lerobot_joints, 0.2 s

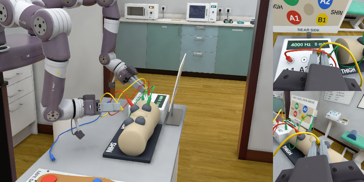R joints 20 80 7 106 -56 -92 -35, 513 -158 936, 81 58 -9, 57 -71 41, 11. L joints 4 65 10 112 -18 -64 -2, 552 162 909, 81 -22 -54, -26 -97 0, 11. Torso joints 806. Base. Camera 781 -1132 1323, -19 93 -31, 98 20 2
{"right_j1.pos": 20.2, "right_j2.pos": 79.9, "right_j3.pos": 7.5, "right_j4.pos": 105.7, "right_j5.pos": -55.9, "right_j6.pos": -92.1, "right_j7.pos": -35.3, "right_grip.pos": 12, "left_j1.pos": 4.1, "left_j2.pos": 65.3, "left_j3.pos": 9.7, "left_j4.pos": 111.9, "left_j5.pos": -17.9, "left_j6.pos": -64.1, "left_j7.pos": -2.4, "left_grip.pos": 12, "t1.pos": 806.3, "forward.pos": 0.0, "left.pos": 0.0, "turn_left.pos": 0.0}

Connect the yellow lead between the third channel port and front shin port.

{"right_j1.pos": 20.2, "right_j2.pos": 80.3, "right_j3.pos": 7.4, "right_j4.pos": 105.3, "right_j5.pos": -55.8, "right_j6.pos": -92.0, "right_j7.pos": -35.2, "right_grip.pos": 0, "left_j1.pos": 4.1, "left_j2.pos": 65.6, "left_j3.pos": 9.8, "left_j4.pos": 111.7, "left_j5.pos": -17.9, "left_j6.pos": -64.3, "left_j7.pos": -2.5, "left_grip.pos": 0, "t1.pos": 806.2, "forward.pos": 0.0, "left.pos": 0.0, "turn_left.pos": 0.0}
